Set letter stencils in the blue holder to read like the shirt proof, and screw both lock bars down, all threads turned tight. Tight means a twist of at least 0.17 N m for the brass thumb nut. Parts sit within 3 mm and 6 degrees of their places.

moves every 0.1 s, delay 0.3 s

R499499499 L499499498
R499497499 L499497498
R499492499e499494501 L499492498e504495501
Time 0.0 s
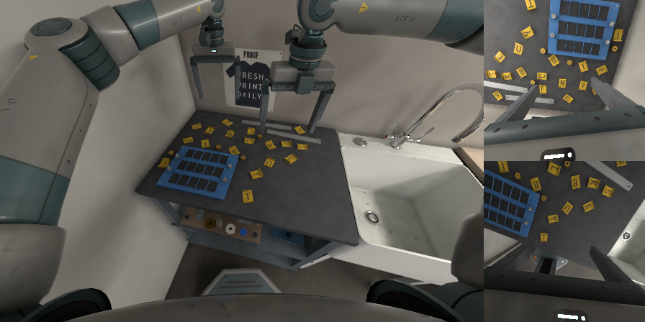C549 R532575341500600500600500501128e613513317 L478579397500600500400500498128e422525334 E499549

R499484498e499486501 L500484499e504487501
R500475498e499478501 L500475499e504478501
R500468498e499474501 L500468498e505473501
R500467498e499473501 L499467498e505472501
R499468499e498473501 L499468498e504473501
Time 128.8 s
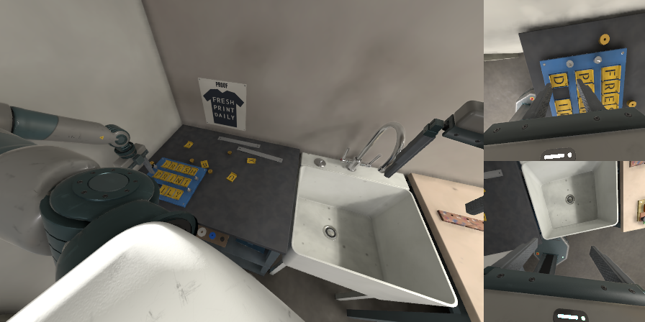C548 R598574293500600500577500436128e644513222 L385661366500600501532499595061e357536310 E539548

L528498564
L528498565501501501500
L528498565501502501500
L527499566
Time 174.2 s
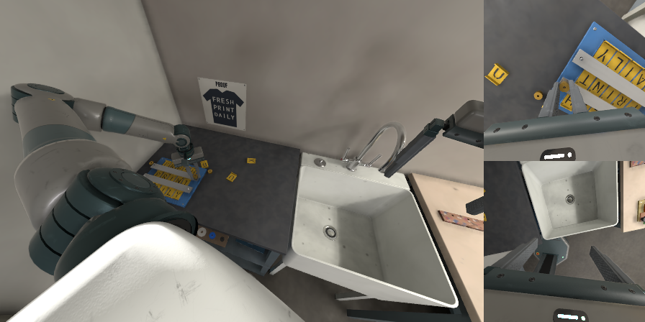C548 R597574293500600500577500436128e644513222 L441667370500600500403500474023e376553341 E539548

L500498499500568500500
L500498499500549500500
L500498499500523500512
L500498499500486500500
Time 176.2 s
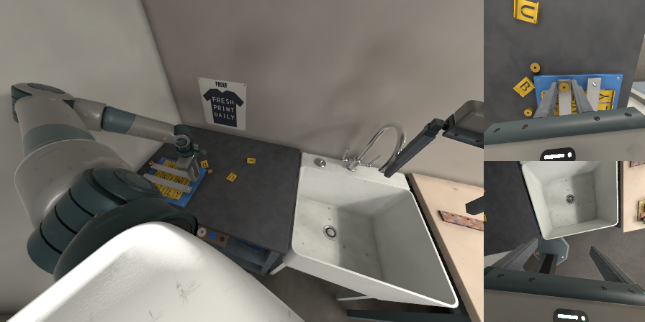C548 R597574293500600500577500436128e644513222 L441667370500600500490500401035e376553341 E539548

L500499499500428500500
L500499499500428500500
L500499498500428500500
L500499498501428500500
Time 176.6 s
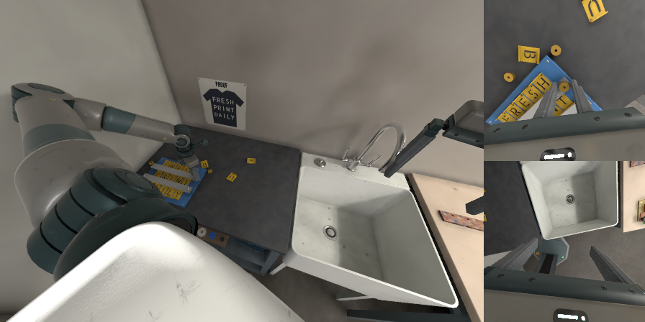C548 R597574293500600500577500436128e644513222 L441667370500600500566500425035e376553341 E539548

L500499498501429500500
L500498498500429500500
L500498499500429500500
L500498499500428500500
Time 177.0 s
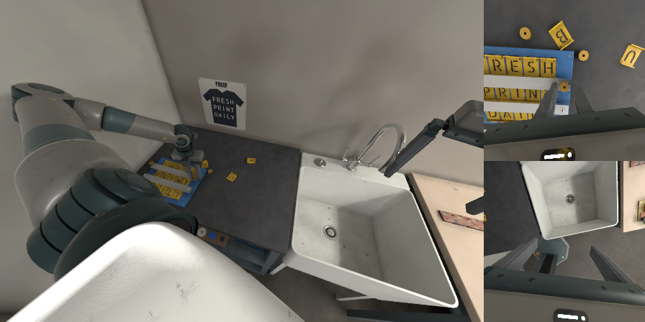C548 R597574293500600500577500436128e644513222 L441667370500600500600500498035e376553341 E539548

L500499499500428500500
L501499499500428500500
L500499499500432500500
L500499499500451500500
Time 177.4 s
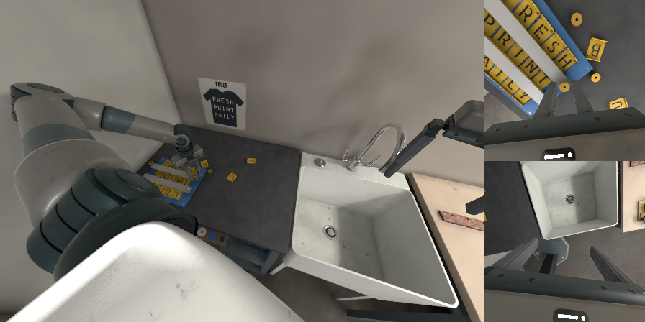C548 R597574293500600500577500436128e644513222 L441667370500600500569500572035e376552341 E539548

hold
hold
L500499498500498500481
hold
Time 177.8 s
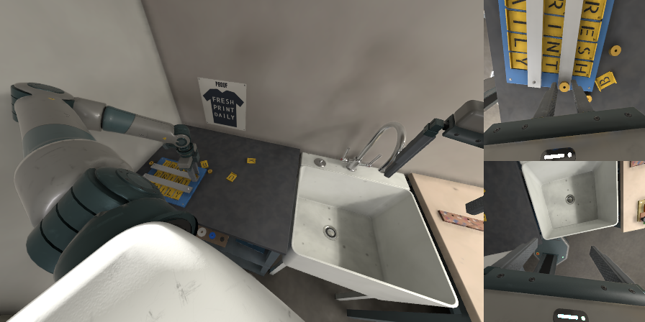C548 R597574293500600500577500436128e644513222 L441667370500600500500500600035e376553341 E539548

hold
hold
hold
hold
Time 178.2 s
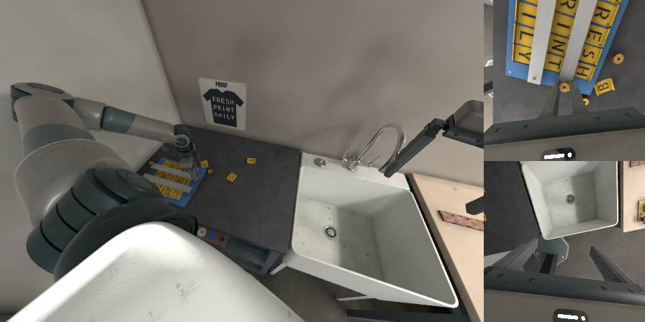C548 R597574293500600500577500436128e644513222 L441667370500600500492500600023e376552341 E539548

L501499499500523500490
L501499499500546500500
L501498499500564500500
L500498498501570500500
L500498498501571500500
L500498498500572500500
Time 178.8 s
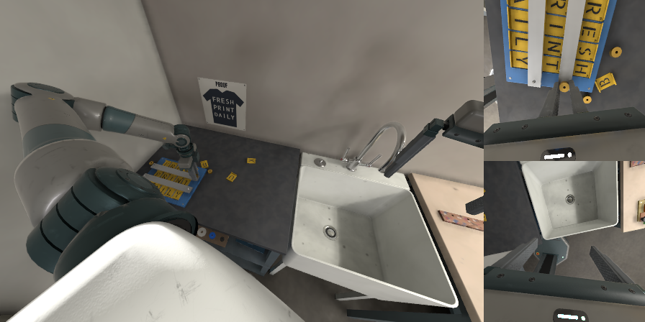C548 R597574293500600500577500436128e644513222 L441667370500600500512500599022e376553341 E539548

L500498498500572500500
L500498498500572500500
L500498498500572500500
L500498498500572500500
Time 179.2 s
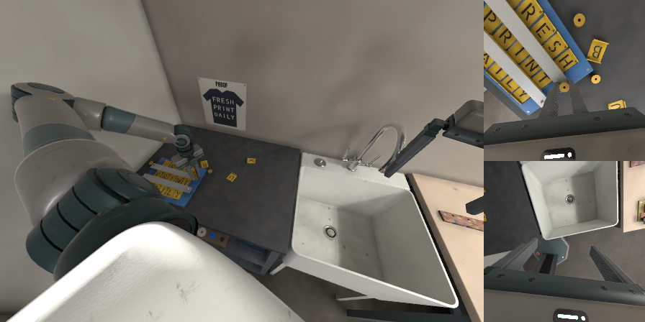C548 R597574293500600500577500436128e644513221 L441667370500600500580500559022e376552341 E539548

L500498498500572500500
L500498498500572500500
L500498498500571500500
L500498498500571500500
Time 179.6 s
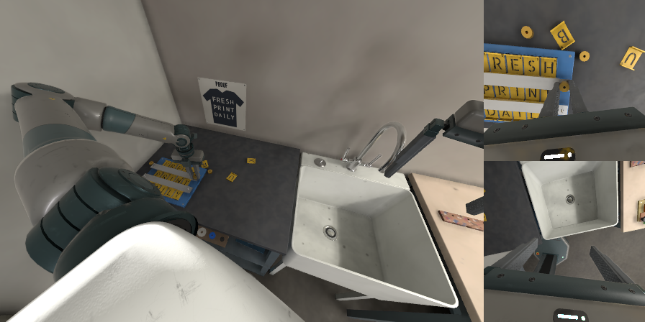C548 R597574293500600500577500436128e644513221 L441667370500600500598500481022e376553341 E539548

L500498498500572500500
L500498498500572500500
L500498498500572500500
L500498498500572500500
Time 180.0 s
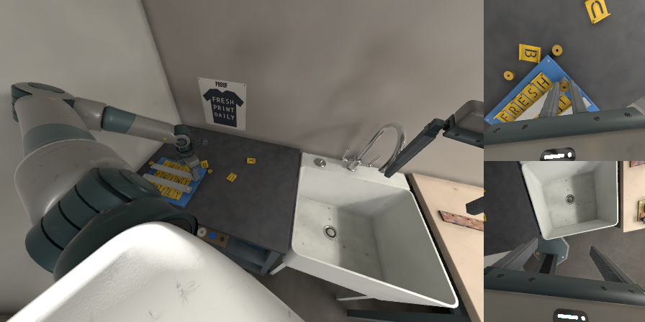C548 R597574293500600500577500436128e644513221 L441667370500600500552500415022e376552341 E539548

L500498498500572500500
L500498499500572500500
L500498499500572500500
L500498499500572500500
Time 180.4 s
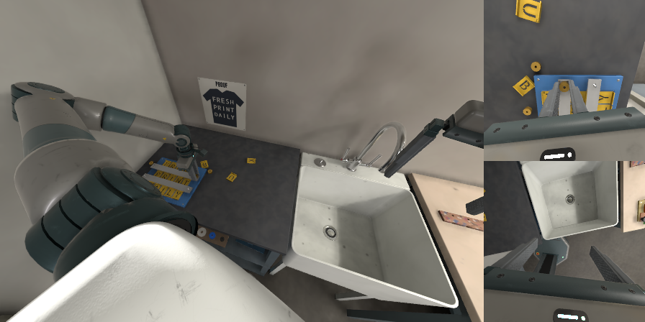C548 R597574293500600500577500436128e644513221 L441667370500600500473500404022e376552341 E539548

L500498499500572500500
L500498499500572500500
L500498498501573500500
L500499498500484500500
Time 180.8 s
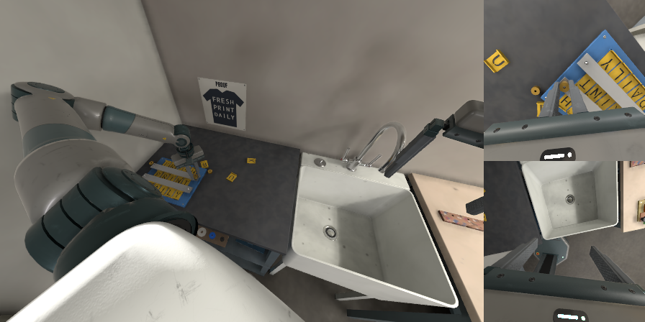C548 R597574293500600500577500436128e644513222 L441667370500600500411500455022e376552341 E539548

hold
hold
hold
hold
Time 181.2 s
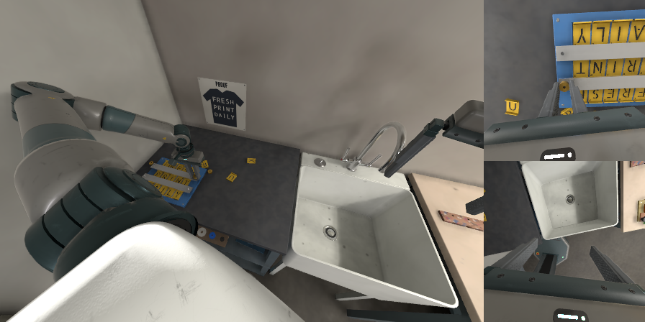C548 R597574293500600500577500436128e644513222 L441667370500600500403500523023e376552341 E539548

L500499499500511500500
L500499499500527500500
L500499499500528500500
hold
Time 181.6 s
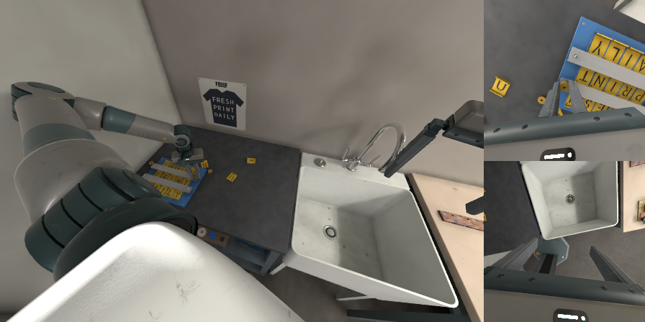C548 R597574293500600500577500436128e644513222 L441667370500600500402500482022e376552341 E539548

hold
hold
hold
L500499498500503500513
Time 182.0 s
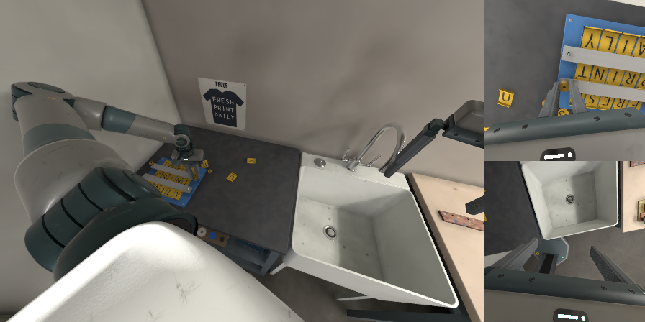C548 R597574293500600500577500436128e644513222 L441667370500600500400500504022e376552341 E539548

hold
hold
hold
hold
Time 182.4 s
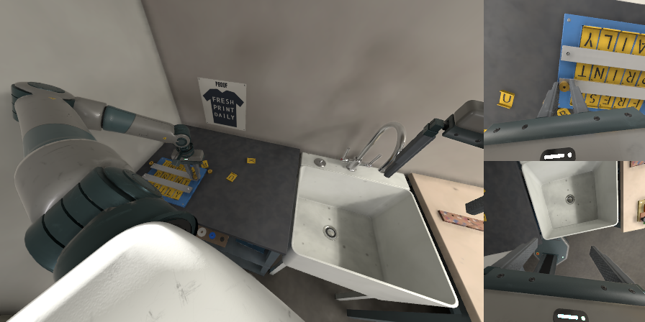C548 R597574293500600500577500436128e644513222 L441667370500600500400500506035e376552341 E539548

hold
L500484499
L501472500501498500500
L506472504501486500500
